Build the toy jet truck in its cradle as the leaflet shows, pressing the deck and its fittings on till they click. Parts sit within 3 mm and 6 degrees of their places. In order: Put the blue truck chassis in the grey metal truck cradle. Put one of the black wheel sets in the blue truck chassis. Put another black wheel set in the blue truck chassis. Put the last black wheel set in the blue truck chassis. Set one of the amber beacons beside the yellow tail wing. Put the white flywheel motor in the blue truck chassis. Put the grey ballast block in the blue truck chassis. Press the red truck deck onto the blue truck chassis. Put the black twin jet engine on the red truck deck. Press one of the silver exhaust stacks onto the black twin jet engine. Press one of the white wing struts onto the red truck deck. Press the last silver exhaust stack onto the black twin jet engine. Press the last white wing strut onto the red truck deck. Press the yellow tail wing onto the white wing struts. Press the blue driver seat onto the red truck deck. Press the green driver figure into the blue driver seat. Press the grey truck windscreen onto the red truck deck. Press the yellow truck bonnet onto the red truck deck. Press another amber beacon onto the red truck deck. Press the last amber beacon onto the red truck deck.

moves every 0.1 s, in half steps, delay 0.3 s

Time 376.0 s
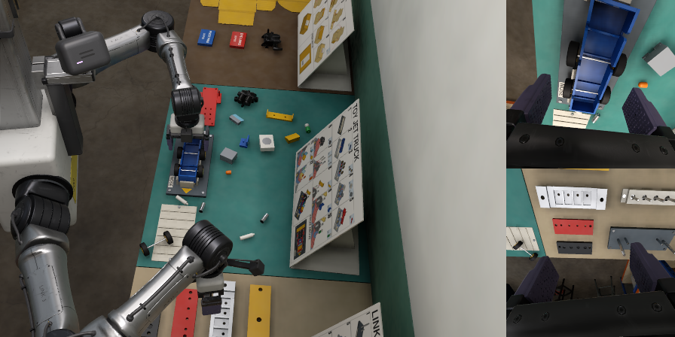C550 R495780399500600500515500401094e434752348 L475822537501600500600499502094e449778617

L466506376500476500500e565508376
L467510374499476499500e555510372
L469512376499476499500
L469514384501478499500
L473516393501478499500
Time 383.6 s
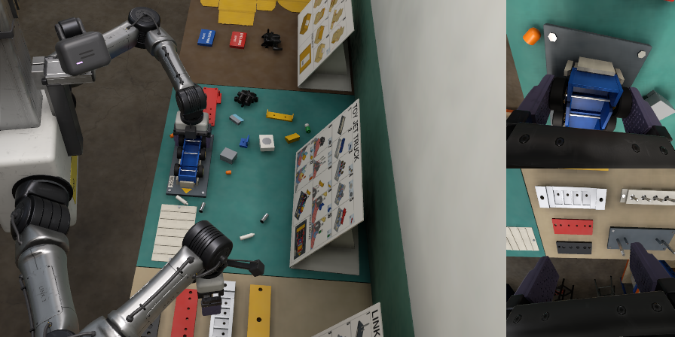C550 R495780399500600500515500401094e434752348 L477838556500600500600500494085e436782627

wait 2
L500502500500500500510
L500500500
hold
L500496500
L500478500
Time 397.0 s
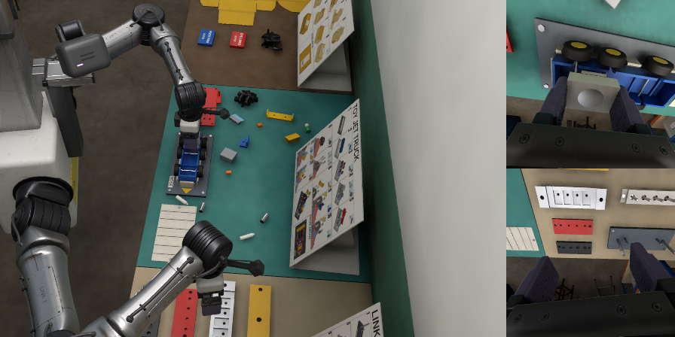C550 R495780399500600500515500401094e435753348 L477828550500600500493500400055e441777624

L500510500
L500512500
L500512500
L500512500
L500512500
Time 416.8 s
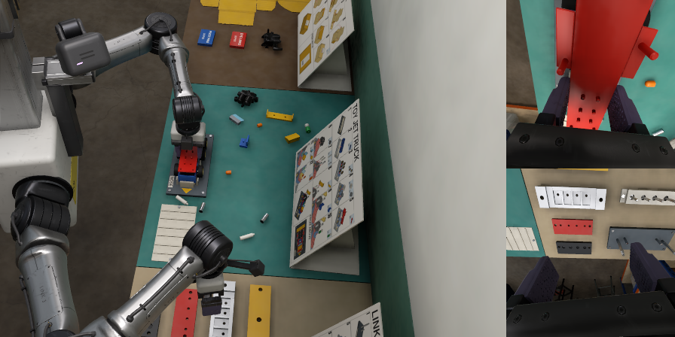C550 R495780399500600500515500401094e434752348 L476829537500600501600500494051e451778615

hold
L500502500
L500504500
L500506500499502501500
L500508500
L501510501500500500500
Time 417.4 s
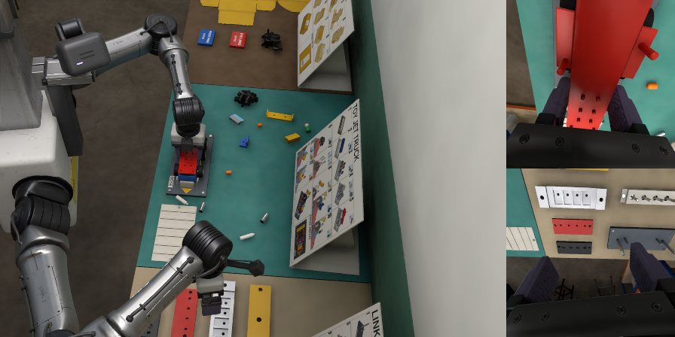C550 R495780399500600500515500401094e434752348 L476830537501600501600500494051e451779615

L501512501
L500512500
L500512500
L500518500
L500522500
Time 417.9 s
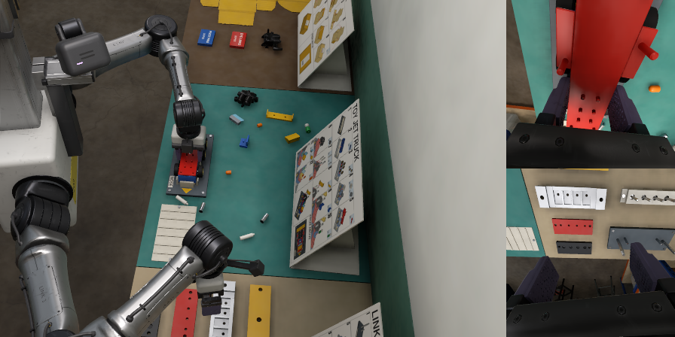C550 R495780399500600500515500401094e434752348 L476832537500600500600500493051e451780615

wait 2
L500512500500500500510
L500502500500500500506
hold
L499496501
L500478503
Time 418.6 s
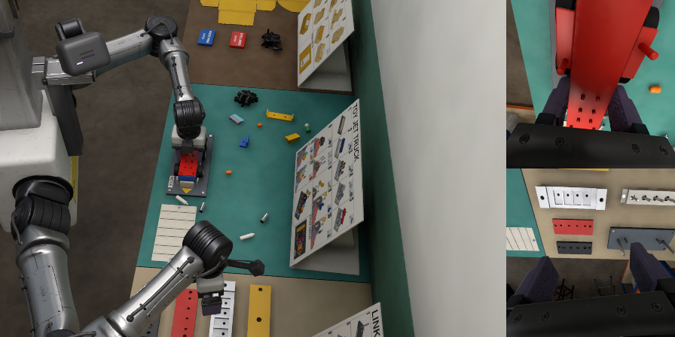C550 R495780399500600500515500401094e434752348 L476832537500600500600500493051e451780615

L506456508500496500518
L519454530500482500500
L531462552500466500500
L543472575500454500500e461476538
L550480588500450500500
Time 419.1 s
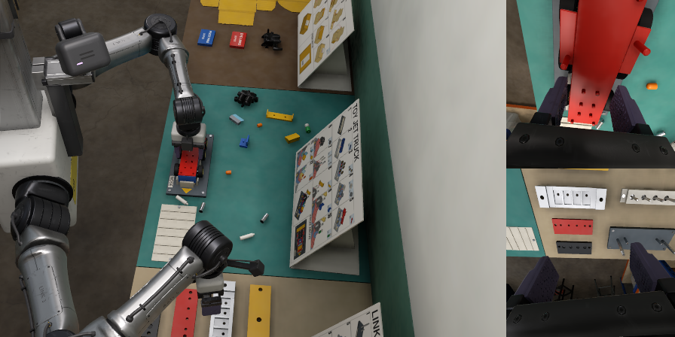C550 R495780399500600500515500401094e434752348 L476828538500600500600500494057e451778615

L555488595500452500500
L555494597500456500500
L557496599501458499500
L558500600501460499500
L558504600500460500500
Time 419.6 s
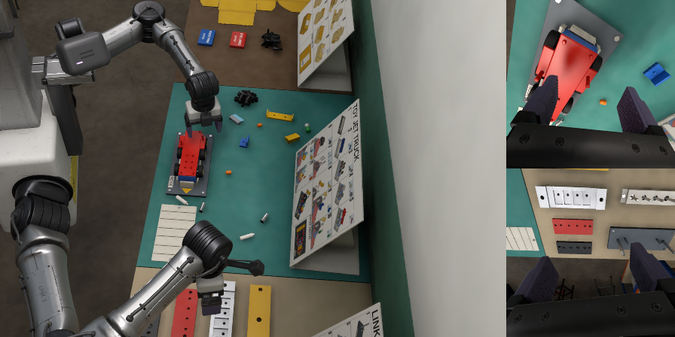C550 R495780399500600500515500401094e434752348 L487821556500600500595500531078e441774624

L558508600500460500500e486496509
L558512597501458499500
L557514596501458499500
L553520588501460499500
L547522579501462499500
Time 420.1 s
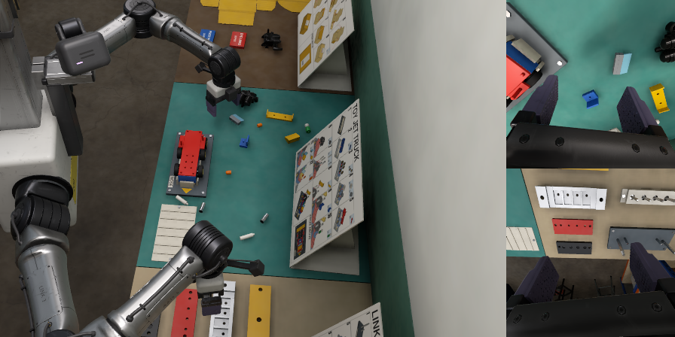C550 R495780399500600500515500401094e434752348 L500821580499600499580501560078e435773629

L542526567501464499500
L534528558500468500500
L530530545500474500500
L522534536501482499500
L515534522501490499500
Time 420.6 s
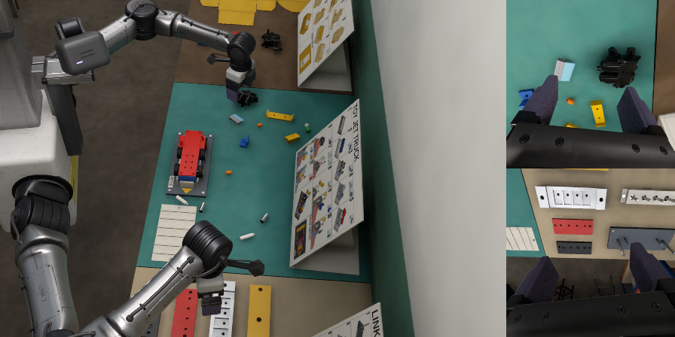C550 R495780399500600500515500401094e434752348 L515826604500600500551500586078e436775627

L509532514
L506520505
L501508501
hold
hold
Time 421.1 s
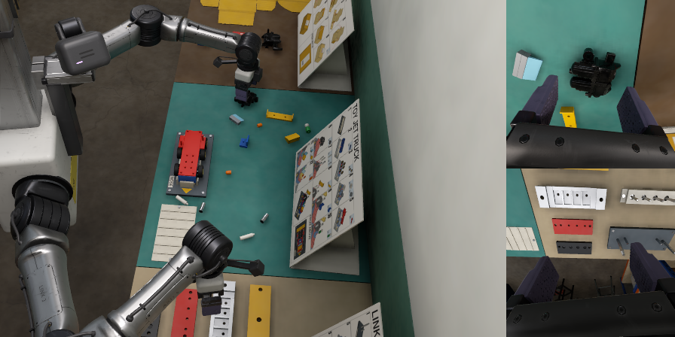C550 R495780399500600500515500401094e434752348 L520834613500600500538500593078e439779625

L500512500
L500526500e505504497
L499534499501502501500
L499528499
L499522499
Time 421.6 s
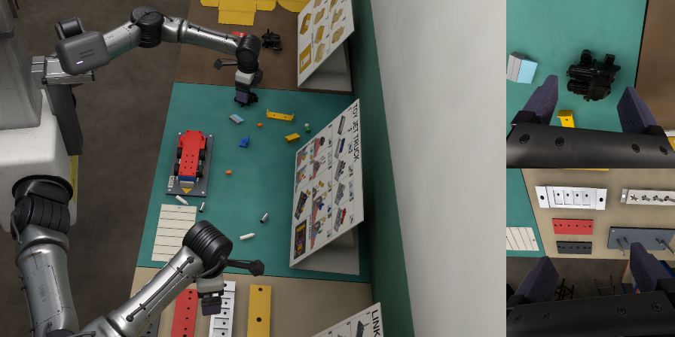C550 R495780399500600500515500401094e434752348 L520836613500600500538500593078e439780625

L500518500
hold
hold
hold
L500500500500500500472
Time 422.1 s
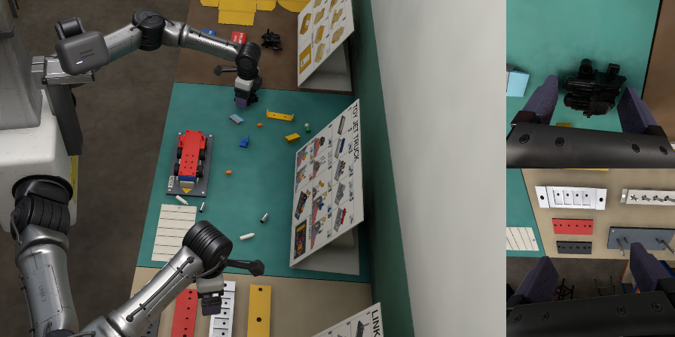C550 R495780399500600500515500401094e434752348 L520843613500600500539500592078e440782624

L500500500
hold
hold
hold
hold
hold
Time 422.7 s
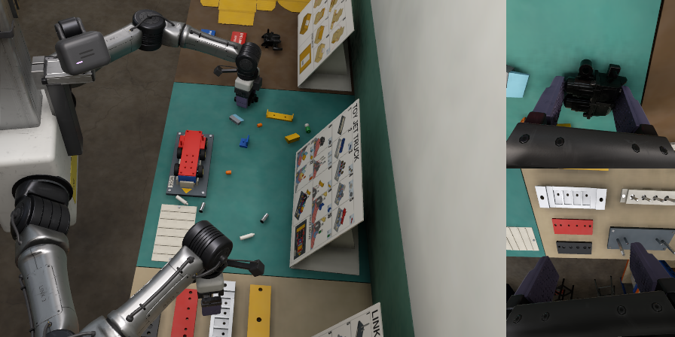C550 R495780399500600500515500401094e434752348 L520843613500600500539500592061e440782624

hold
L497476497500498500500
L492450488
L478432467500494500500
L460430443500488500500
L443434420499484501500
L434440403499484501500e476472518
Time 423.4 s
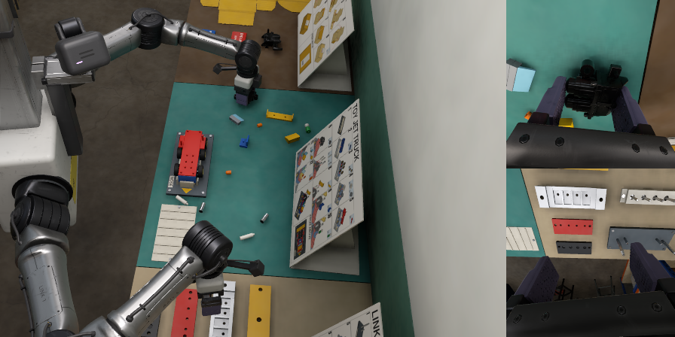C550 R495780399500600500515500401094e434752348 L519838612500600501538500592060e439780625

L430448395499486501500e484476512
L427456392499486501500e492482506
L426464391499486501500e497486503
L426468391499486501500
L426476394499486501500
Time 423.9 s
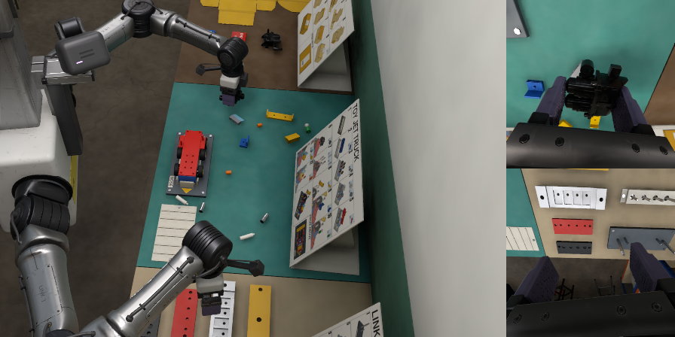C550 R495780399500600500515500401094e434752348 L505822591500600501527499596060e433773630

L432482399499486501500
L438488410499486501500
L446496420499486501500
L455510436499490501500
L468524452499494501500
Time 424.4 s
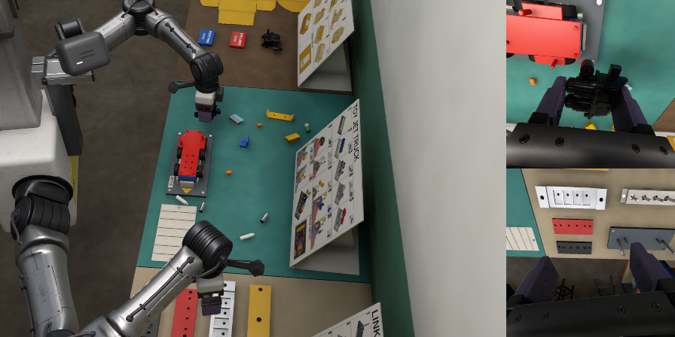C550 R495780399500600500515500401094e434752348 L487815565500600501514499599060e436771628

L483534474
L494534489
L499522499
hold
L500502500
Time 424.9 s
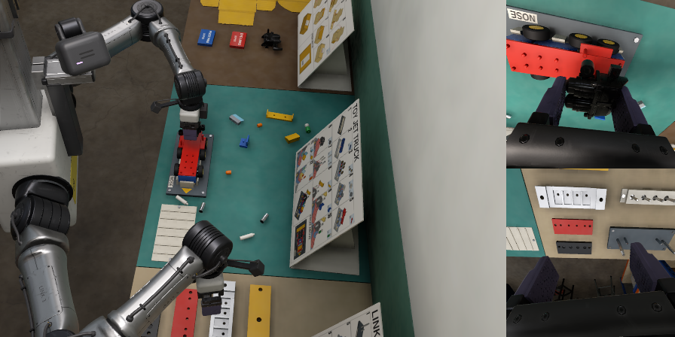C550 R495780399500600500515500401094e434752348 L477818550500600500507500600060e442773624

hold
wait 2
L503502500500498500500
L503506500
L501510499
L500512500e500498500
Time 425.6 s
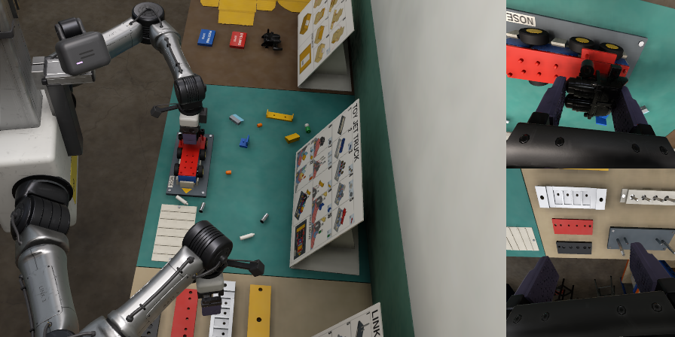C550 R495780399500600500515500401094e434752348 L477821550500600500507500600060e442775624

L500512500
L500512500
L500514500
L500512500
L500512500
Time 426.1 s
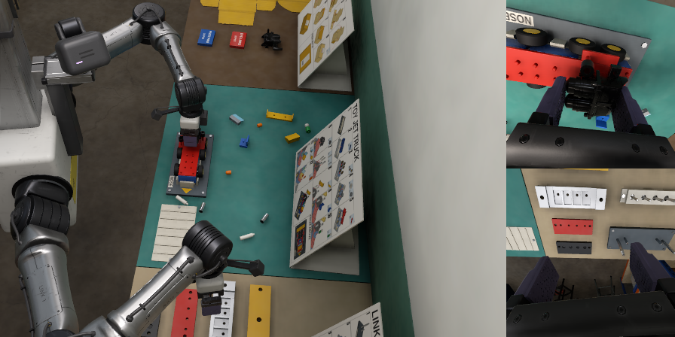C550 R495780399500600500515500401094e434752348 L477824550500600500506500600060e442775623

L500512500
L500512500
L500512500
L500510500
L500506500
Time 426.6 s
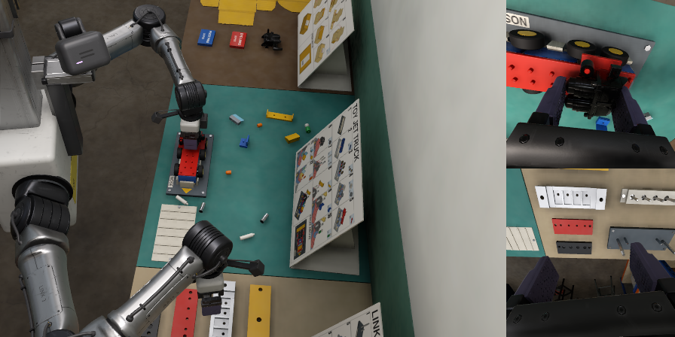C550 R495780399500600500515500401094e434752348 L477827550500600500506500600060e442777623

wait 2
L500502500499500499510
L500500500499500499507
hold
L501496501
L501476501500500500500
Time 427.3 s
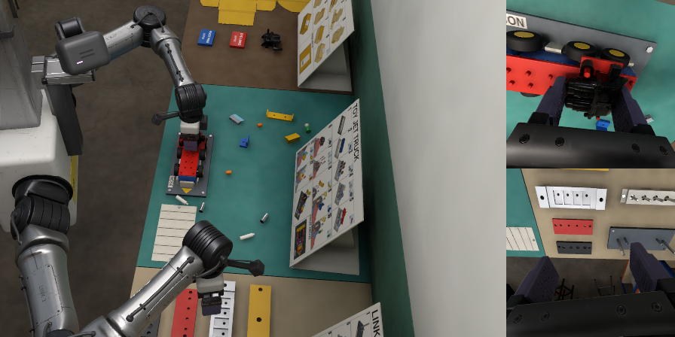C550 R495780399500600500515500401094e434752348 L477828550500600500506500600060e442778623

L500452500
L505430494501496499500
L517424483501490496461
L540446458499474489500
L563476435500458482500e562480443
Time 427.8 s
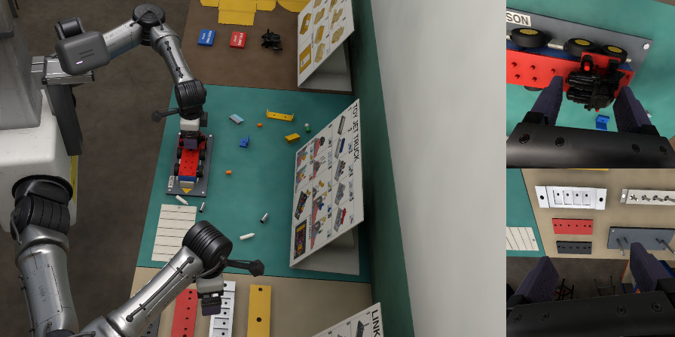C550 R495780399500600500515500401094e434752348 L477824550500600500506500600067e442776623

L576500421503452479500
L579508418503456479500
L580516416505460480500
L582520417506460481500
L580524416507462483500
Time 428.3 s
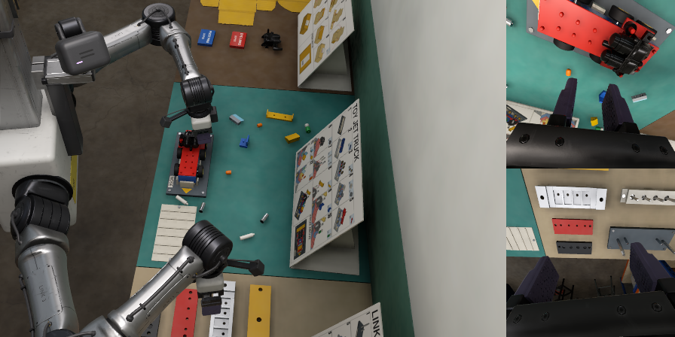C550 R495780399500600500515500401094e434752348 L489813538511599503480499598031e453770613

L580526416509462484500
L579530418509462484500e547508384
L576534421510464485500e539506382
L572534428510464485500
L564534434511466488500
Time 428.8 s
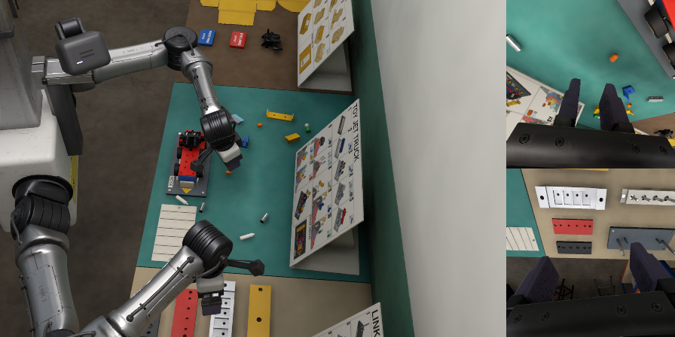C550 R495780399500600500515500401094e434752348 L507817519522597513450500587028e470772587

L555534444511468488500
L545536452512470489500
L536538463509476492500
L529538470507484495500
L520536480504490496500
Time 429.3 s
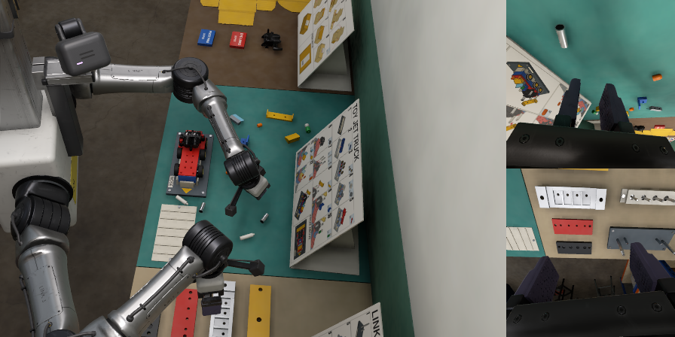C550 R495780399500600500515500401094e434752348 L527826499526591531423500564028e477775557

L513534488
L507522495
hold
hold
hold
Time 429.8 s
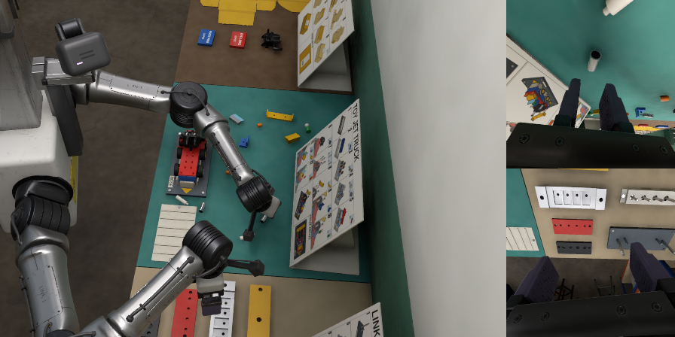C550 R495780399500600500515500401094e434752348 L534835492525588540415500553028e476781540

L499518501
L499534501500502500500
L497536500
L499526499
L501516499
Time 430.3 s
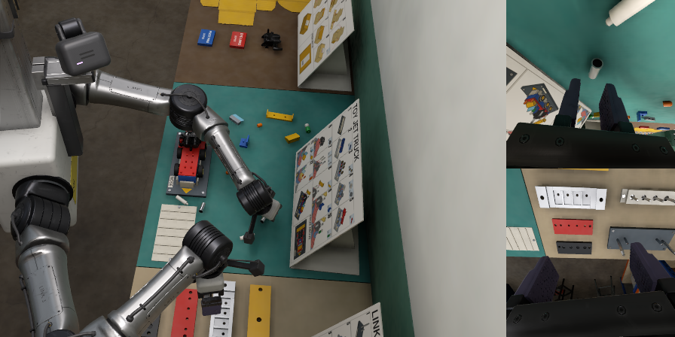C550 R495780399500600500515500401094e434752348 L534838492525588540415500553028e476782540

hold
L500500500
L500498500500500500472
Le500490500
L500500500
hold
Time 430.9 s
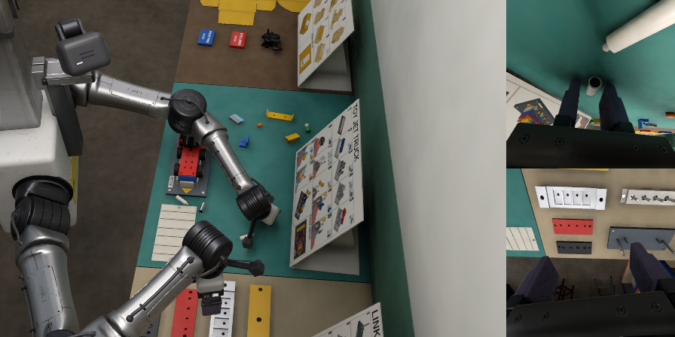C550 R495780399500600500515500401094e434752348 L534843492526588540416500554028e476786539

hold
hold
hold
hold
L497478503497502503500
L492456509493504505500
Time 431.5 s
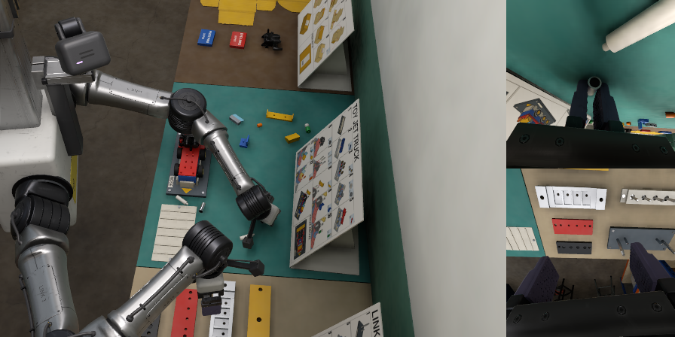C550 R495780399500600500515500401094e434752348 L534843492525588540416500554012e476785539

L484446524481508512500
L471452539469512523500
L459456555461516532500
L448458564457520536500
L443464573455520538500e478510627
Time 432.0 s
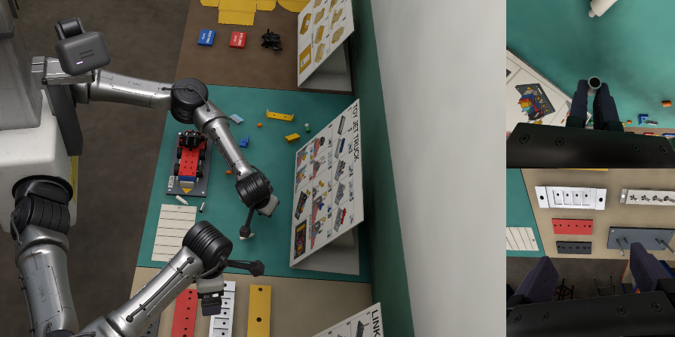C550 R495780399500600500515500401094e434752348 L531835495522593531418500557012e477782546

L441466576458520538500
L437470580463518539500
L435474582464518540500
L435476584464518540500
L434478586466518542500
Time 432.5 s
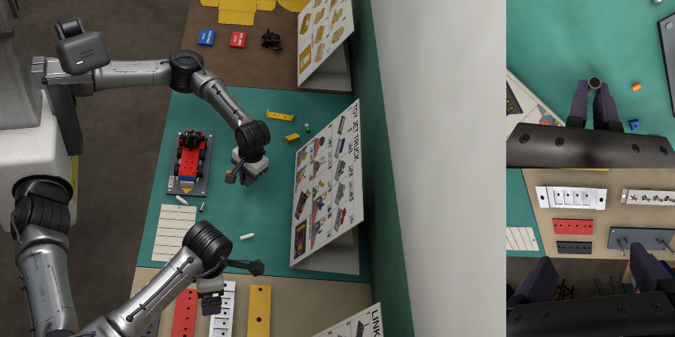C550 R495780399500600500515500401094e434752348 L518824512494600493429501570012e473782577

L434480586467520543500
L437482583469520544500e457516561
L442486577471520544500e466498550
L446490573474518544500e471484544
L454494564476516542500e478482534
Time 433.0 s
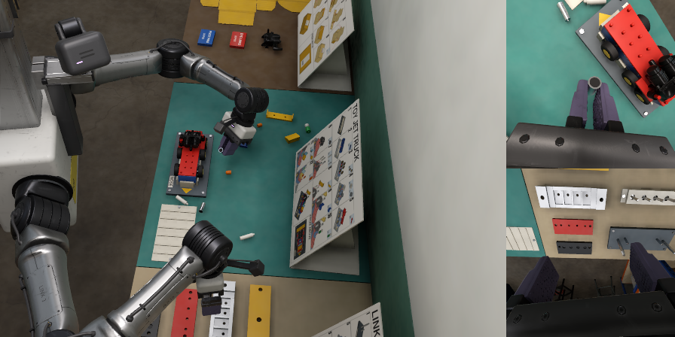C550 R495780399500600500515500401094e434752348 L501818533458585469441501581012e461789600

L461498556478514540500e483484525
L467506546483512531500e488496516
L472514537490510520500
L483526522495506512500
L494530510
